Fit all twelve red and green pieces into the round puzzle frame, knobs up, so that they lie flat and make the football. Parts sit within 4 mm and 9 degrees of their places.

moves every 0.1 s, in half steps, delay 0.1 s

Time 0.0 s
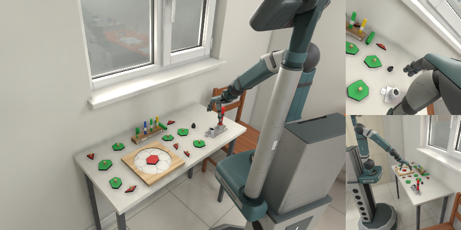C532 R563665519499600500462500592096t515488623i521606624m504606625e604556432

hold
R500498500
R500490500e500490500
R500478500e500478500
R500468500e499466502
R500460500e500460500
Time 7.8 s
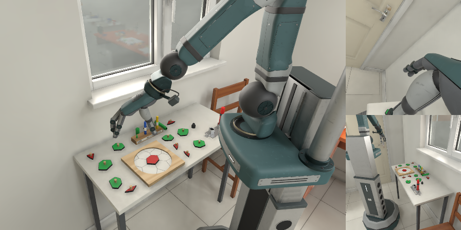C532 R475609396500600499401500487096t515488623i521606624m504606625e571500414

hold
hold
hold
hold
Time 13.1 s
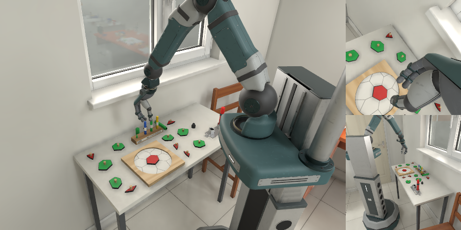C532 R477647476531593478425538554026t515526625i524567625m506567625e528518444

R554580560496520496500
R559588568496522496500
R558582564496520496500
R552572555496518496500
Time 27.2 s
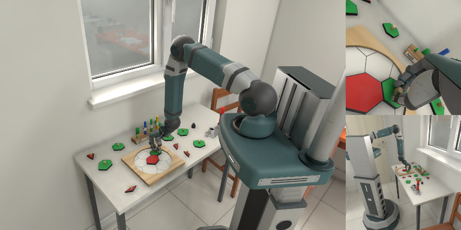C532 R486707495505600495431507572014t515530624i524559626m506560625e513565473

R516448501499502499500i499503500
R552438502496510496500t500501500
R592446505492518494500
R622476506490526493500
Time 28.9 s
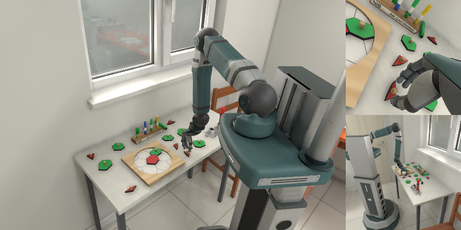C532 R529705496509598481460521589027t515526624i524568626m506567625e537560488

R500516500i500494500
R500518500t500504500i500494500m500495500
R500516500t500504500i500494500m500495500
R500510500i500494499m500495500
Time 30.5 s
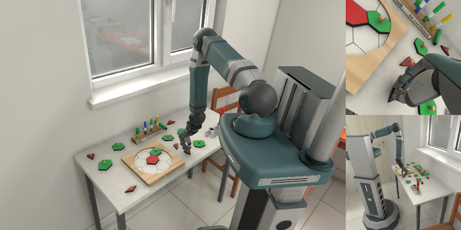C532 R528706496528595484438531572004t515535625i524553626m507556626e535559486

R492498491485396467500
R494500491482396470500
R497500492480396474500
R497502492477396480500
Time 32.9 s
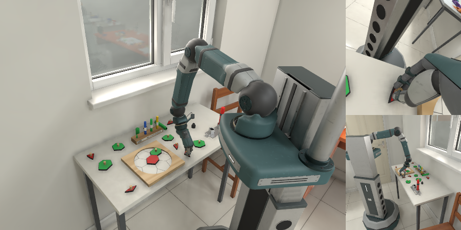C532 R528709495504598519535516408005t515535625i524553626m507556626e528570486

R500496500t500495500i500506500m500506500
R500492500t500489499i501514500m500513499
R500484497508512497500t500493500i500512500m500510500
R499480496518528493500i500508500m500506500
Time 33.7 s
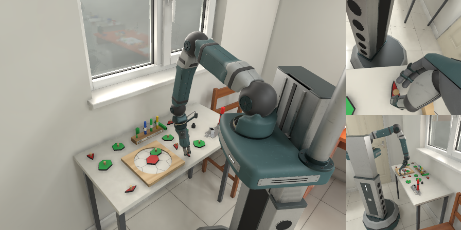C532 R528705495523590537498538408027t515526625i524567626m507568625e526563483

R497496500541598502500
R497496503537602506500
R497498506534604511500
R499500507530606516500
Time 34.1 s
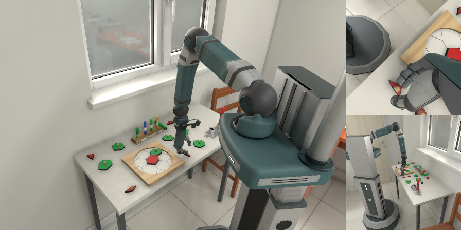C532 R528703495549580534441559445026t515526625i524567626m506567626e526558481

R501498507527606521500
R501498507524608527500
R503498506521608533500
R506500506518610538500
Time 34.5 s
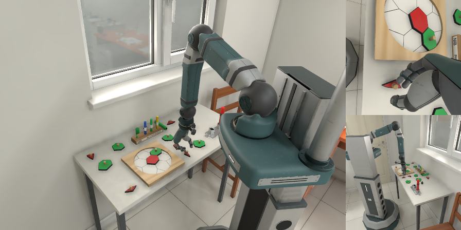C532 R528703496552585508415551516026t515526625i524567626m507567626e530556482

R507500504517608542500
R510500504514604548500
R511502503513596550500
R511506500510582547500
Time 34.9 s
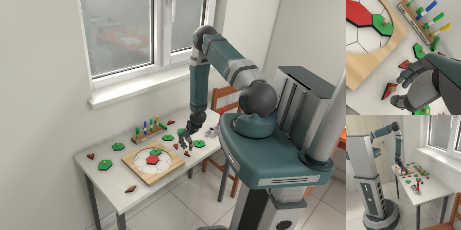C532 R528704496520597489442521579026t515526625i524567626m507567626e535557486

R508506500506560537500
R506506500504538524500
R503504500503518511500
hold
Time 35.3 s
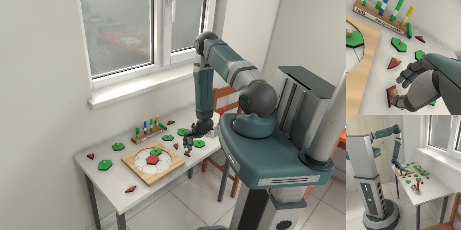C532 R529705496493599490474507596026t515526625i524567626m507567626e537564489

hold
R500506500501494496500t500506500i500494500m500495500
R499514499501490493500
R496518499501490496500t500506500i500494500m500494500
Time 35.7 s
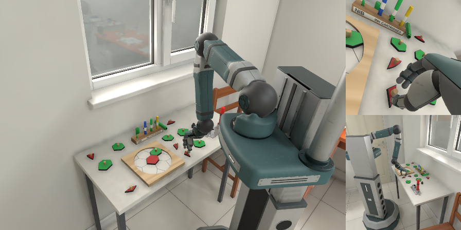C532 R529706496494599491472507596022t515529625i524565626m507565626e537565489

R497518500501494496500t500505500i500494500m500494500
R500514500t500505500i500494500m500494500
R500510500t500505500i500494500m500494500
R499504499500500500500t500506500i500493500m500494500
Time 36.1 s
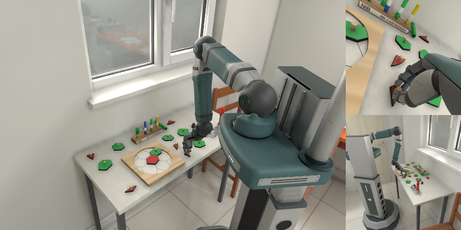C532 R529709496496600491468507595008t515535625i524558626m507558626e537568490

Rt500501500m500499500
R500500500t500505498i499497498m500498498
Ri499499498
Rt501506498
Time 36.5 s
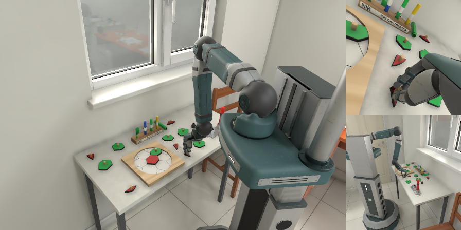C532 R528710496496600491468507594005t515535625i524554626m507556625e536569490

R499498499
R492484500500496500500
R476470499501492499500
R441460497504478499500
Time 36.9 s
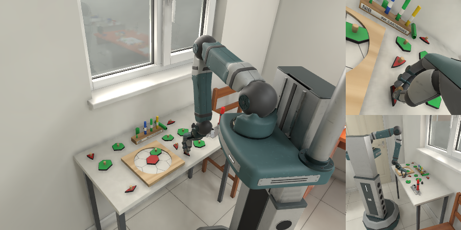C532 R527707496497600491466507594005t515536625i524556625m507556625e536567489

R404462494506466497500
R381474491506462497500
R383490490506464497500
R410504491504474499500
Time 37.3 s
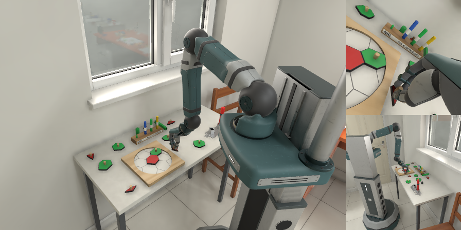C532 R508701495500600495446505584005t515536625i524556625m507556625e525560481

R443512494503484500500
R473510496
R490504496500498500500
hold
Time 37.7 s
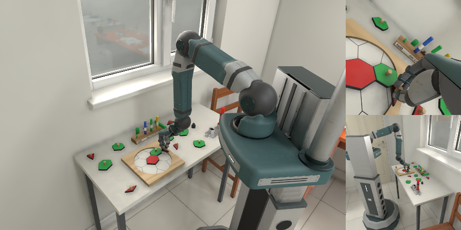C532 R498703495501600496437504578005t515536624i524556625m507556625e518561476

hold
R500502500
R501504501499500499500
R501508501
R500510500499500499500
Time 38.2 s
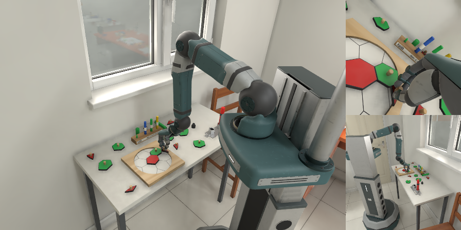C532 R498703494502600496437504578005t515536625i524556625m507556625e518561476

R500510500
R500508500
R500508500
R499508501
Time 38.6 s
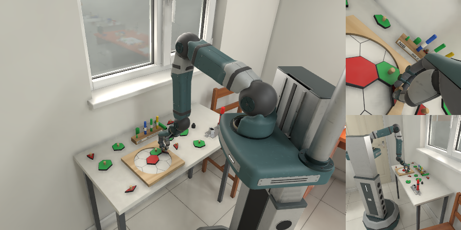C532 R498705494502600495437505578005t515536625i524556625m507556625e518563477

R499506504501498499500
R499506504
hold
hold
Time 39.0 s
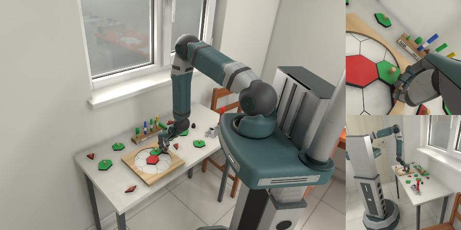C532 R497707495503600496436505577005t515536625i524556625m507556625e517565477

hold
Rt500502500i500499500m500499500
R501498499t500499500i500499500m500499500
Rt500498500i500502500m500502500
Rt500496500i500504500m500504500
R499496501t500490500i501511500m500511500
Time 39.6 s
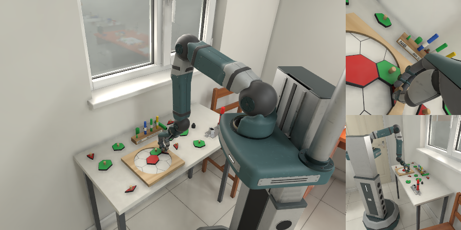C532 R497707495503600496436505577007t515535625i524556626m507557625e517564477

R499490501i500511500m500510500
R501472504t500494500i499508500m500507500
R503454514500502500500i499503500m500502500
R504440544499508499500
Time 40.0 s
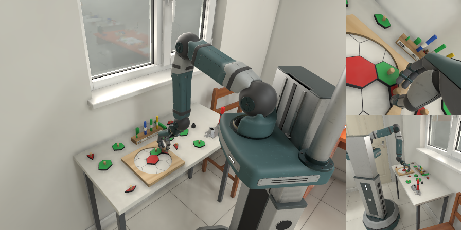C532 R497704495503600496436505577026t515526625i524567625m507567625e518562477

R505438576494514497500
R510454606493518496500
R514474624494518494500
R514490633494518494500
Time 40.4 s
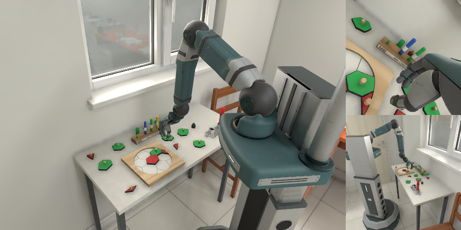C532 R499693510504600493444508582027t515526625i524567625m507567625e526551478

R515502634494516497500
R517514633494516497500
R517520633494514497500
R517528630494512497500
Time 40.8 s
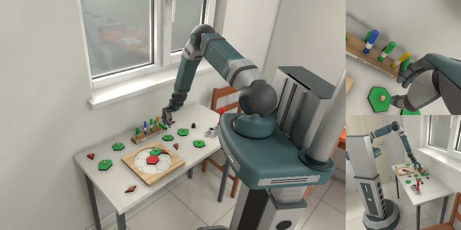C532 R501693537506599487455514588027t515526625i524567625m507567625e533558485

R515534626494510497500
R514538613496510499500
R511540599499508499500
R507536566499504499500
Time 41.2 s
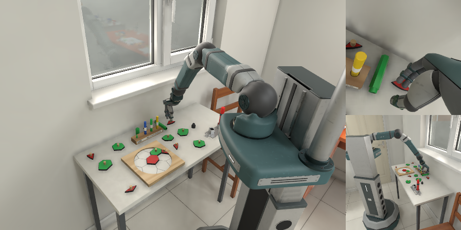C532 R504699563507598481463520591027t515526625i524567625m507567625e538578492

R506528537
R503516514
hold
R500502500
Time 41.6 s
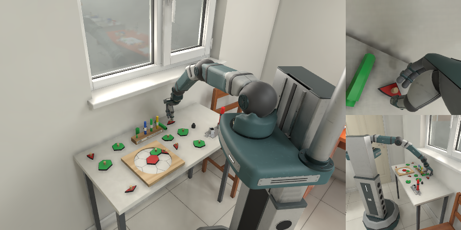C532 R505705573508598480465522591027t515526625i524567625m507567625e540593493

hold
hold
R499506499t500507500i500495500m500495500
R499512501
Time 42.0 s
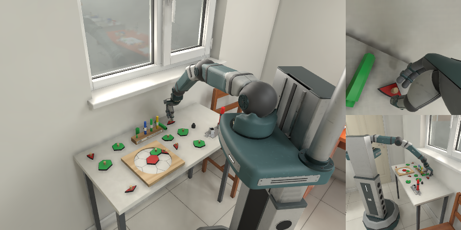C532 R505705573508598481465521591027t515526625i524567625m507567625e540593493

R499518501t500507500i500495500m500495500
R500518500t500506500i500494500m500495500
R500516497t500506500i500495500m500495500
R500510500t500506500i500494500m500495500
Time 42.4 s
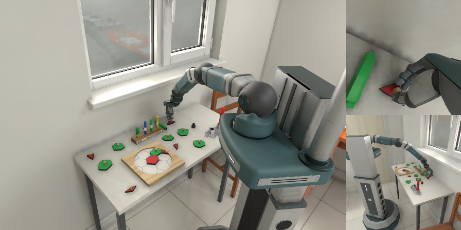C532 R505708573508598480465521591013t515533625i524562626m507562625e540597492

Rt500506500i500494500m500495500
Rt500501499i500494500m499500500
Rt500506498i499498499m500499499
Rm500498499
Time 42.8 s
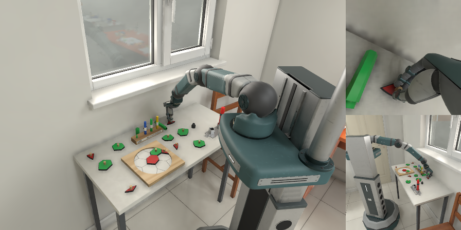C532 R505709573508598481464521591006t515536626i524556626m507557626e540599492

Rt501507498m500498499
R499498499
R501488493499496499500
R501476484496488493500
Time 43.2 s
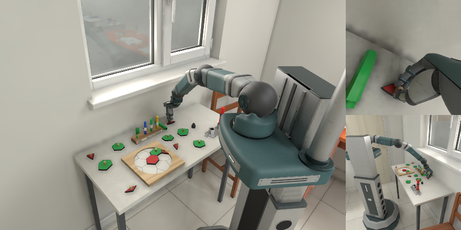C532 R505709573508598481464521591005t515538625i524557626m506558625e540599492

R506468463492472486500
R509470441487454476500
R513474425483438472500
R514482415480430472500
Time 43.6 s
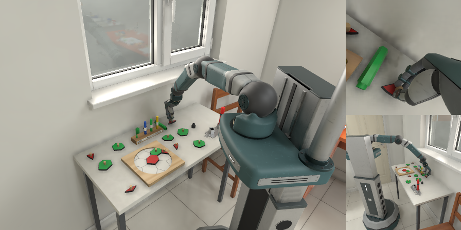C532 R506705567518596479454527584005t515538625i524557626m506558625e538588493

R514488410476426473500
R516492405475424474500
R519494405473422479500
R519496405473422482500
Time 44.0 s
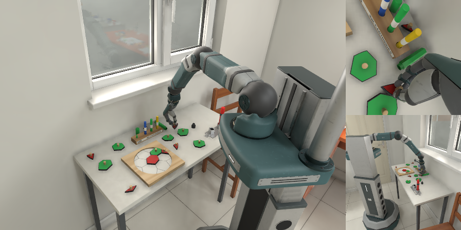C532 R511701547549585484425551542005t515538625i524557626m506558625e535578491

R522500405470422484500t500504499i500497499m500497499
R522502405469422489500
R523502407469422491500
R524504405466422494500
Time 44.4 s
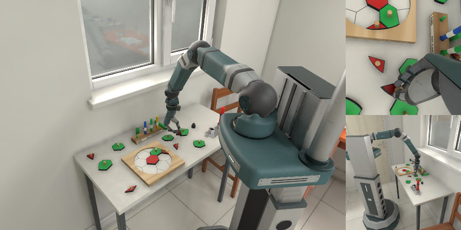C532 R516700528563578501423563486005t515538625i524557626m506558625e530572488

R526506404465422496500
R526510407462424498500
R526512412462430501500
R526516418463436503500
